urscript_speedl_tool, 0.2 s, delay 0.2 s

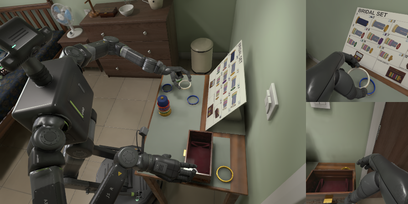R -24 714 286, 41 82 39, 82 -15 -55, 94, tips 15 -8 124, 21 101 126, 4 102 126, -12 102 122, -28 101 104. L 34 801 780, 45 72 -53, -81 8 -58, 62, tips 15 -8 124, 24 -81 125, 7 -88 126, -10 -41 60, -22 -40 54. Camera 915, -14 76 63, 98 18 0

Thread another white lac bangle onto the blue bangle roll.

speedl(in_tool([0.000, 0.000, 0.000, 0.00, 0.00, 0.00]), a=5) # right
rq_move(5) # right
set_thumb([0.000, 0.000, 0.000]) # right
set_index([0.000, 0.000, 0.000]) # right
set_middle([0.000, 0.000, 0.000]) # right
set_ring([0.000, 0.000, 0.000]) # right
set_little([0.000, 0.000, 0.000]) # right
speedl(in_tool([0.130, 0.158, -0.108, -0.19, -0.01, 0.16]), a=5) # left
rq_move(130) # left
set_thumb([0.000, 0.005, 0.000]) # left
set_index([0.000, 0.000, 0.000]) # left
set_middle([0.000, 0.000, 0.000]) # left
set_ring([0.001, 0.000, 0.008]) # left
set_little([-0.003, 0.003, 0.007]) # left
